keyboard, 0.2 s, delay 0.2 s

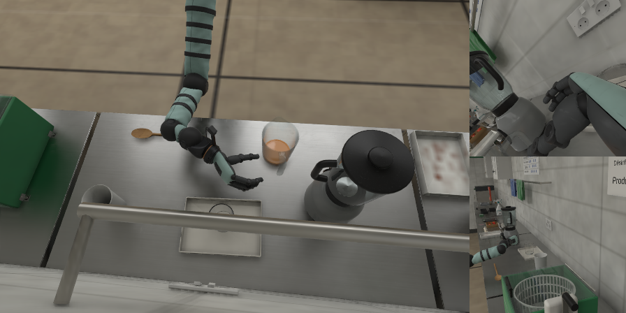R 38 745 285, 97 24 2, 4 -12 -99, 66, tips 15 -8 124, 23 77 126, 5 69 125, -13 70 122, -33 71 109. Base. Camera 880, -4 91 41, 100 4 0

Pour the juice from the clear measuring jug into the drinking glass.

> d11 f9 w7 i2 l3 x8 thumb 0 -2 -1 index 0 -3 0
